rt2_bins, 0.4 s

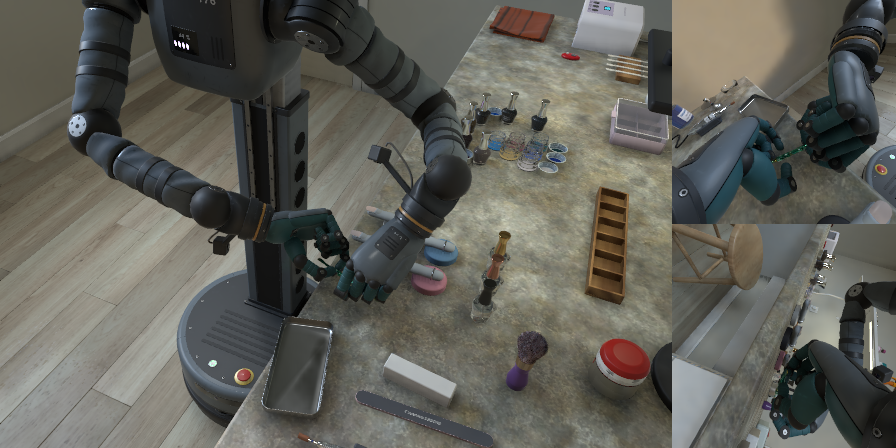R 247 316 28, 28 87 -41, -95 31 0, 0, tips 17 35 106, 19 52 108, 6 44 63, -10 42 56, -22 42 51. L 259 345 18, -7 -24 -97, -96 28 0, 10, tips 17 -29 107, 17 -66 108, 7 -43 72, -10 -42 62, -21 -39 56. Camera 806 523 639, -70 -28 -65, -40 92 4

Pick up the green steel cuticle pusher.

0 128 128 128 128 128 128 255 128 128 128 128 128 128 128 128 128 128 128 128 128 128 128 128 128 131 128 128 128 227 128 128 128 128 128 128 127 128 128 128 128 130 128 128 130
